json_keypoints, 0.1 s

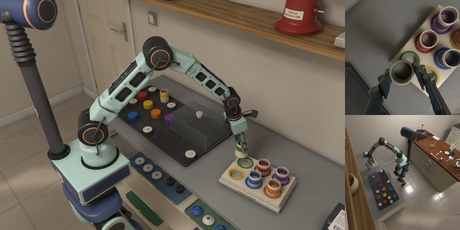R 565 -281 941, 25 -11 -96, -43 -90 -1, 53. Base. Camera -310 -869 1865, 52 62 -59, 75 -66 -5
{"arm": {"points": [536.0, -268.4, 1056.6, 581.0, -248.3, 941.3, 550.0, -314.1, 940.7]}, "base": [0.0, 0.0, 0.000]}

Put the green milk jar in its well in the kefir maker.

{"arm": {"points": [541.6, -288.2, 1045.4, 585.7, -276.2, 930.0, 555.8, -331.8, 930.1]}, "base": [0.0, -0.1, 0.000]}
